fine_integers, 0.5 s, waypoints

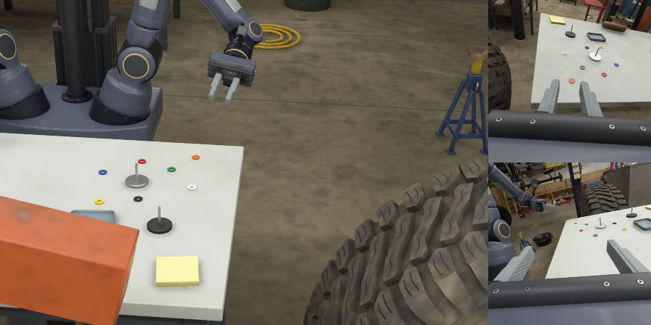R 460 -98 132, -11 99 -7, 99 10 -13, 110. L 308 438 107, 91 -21 -37, -17 -98 13, 30. Camera 1996 572 866, -87 -4 -48, -6 100 3
45970,-9756,13186,-12425,-12205,-10038,11000,30819,43818,10706,24394,-1031,16364,2971

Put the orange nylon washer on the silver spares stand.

45967,-9735,13191,-12416,-12213,-10046,11000,41621,39569,4720,25996,-5906,12565,2971
